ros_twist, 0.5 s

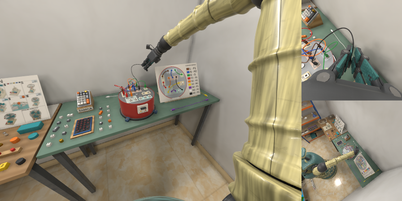R 915 -235 281, 54 46 -70, 65 -76 0, 10. Base. Head -18 34. Camera 134 -28 495, 79 -26 -56, -31 -95 0

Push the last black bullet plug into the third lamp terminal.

twist: {linear: {x: -0.144, y: -0.024, z: -0.005}, angular: {x: 0.16, y: -0.35, z: -1.03}}
gripper: {position: 0.009}
cmd_vel: {linear: {x: 0.000, y: 0.000}, angular: {z: 0.000}}
head: {pan: 0.00, tilt: 0.00}
